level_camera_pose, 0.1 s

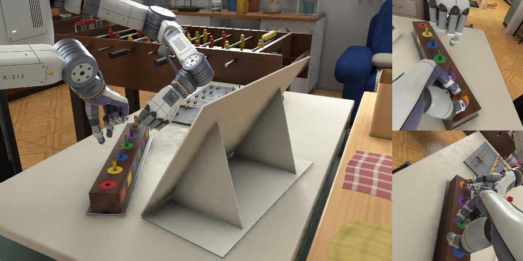R -214 354 799, 0 100 0, 30 0 95, 10, tips 15 29 124, 15 64 125, 6 43 74, -10 40 66, -22 39 60. L -162 383 942, -69 70 19, 21 -6 98, 0, tips 14 -34 125, 16 -53 126, 7 -44 68, -9 -41 60, -21 -40 55. Base. Camera 448, 0 40 92, 100 0 0
R446589450500600500530500595010t500500500i500500500m500500500r500500500l500500500 L459596486431570519521494598000t500500500i500500500m500500500r500500500l500500500 B500500500

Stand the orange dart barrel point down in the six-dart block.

R447589450500600500530500595009m500500499 Lt499501500i500499500
